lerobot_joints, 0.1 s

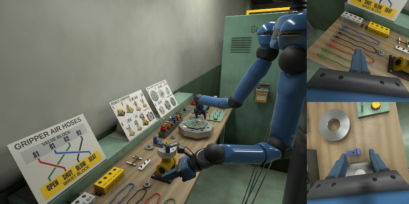R joints 37 21 67 -28 -76 -111, 440 -611 888, -10 -49 -87, -98 21 0, 60. L joints 33 -4 107 30 -56 144, 539 406 999, 82 5 -57, 5 -100 0, 0. Torso joints 793. Base. Camera 388 1111 1542, 26 -92 -29, -97 -26 -3
{"right_j1.pos": 36.8, "right_j2.pos": 20.7, "right_j3.pos": 67.1, "right_j4.pos": -27.7, "right_j5.pos": -76.0, "right_j6.pos": -110.9, "right_grip.pos": 64, "left_j1.pos": 33.0, "left_j2.pos": -4.0, "left_j3.pos": 107.0, "left_j4.pos": 29.5, "left_j5.pos": -55.7, "left_j6.pos": 143.9, "left_grip.pos": 0, "t1.pos": 792.7, "forward.pos": 0.0, "left.pos": 0.0, "turn_left.pos": 0.0}

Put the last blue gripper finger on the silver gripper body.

{"right_j1.pos": 38.0, "right_j2.pos": 22.8, "right_j3.pos": 59.3, "right_j4.pos": -28.6, "right_j5.pos": -70.3, "right_j6.pos": -109.6, "right_grip.pos": 34, "left_j1.pos": 33.0, "left_j2.pos": -4.0, "left_j3.pos": 107.0, "left_j4.pos": 29.6, "left_j5.pos": -55.7, "left_j6.pos": 143.8, "left_grip.pos": 0, "t1.pos": 792.7, "forward.pos": 0.0, "left.pos": -0.1, "turn_left.pos": 0.0}
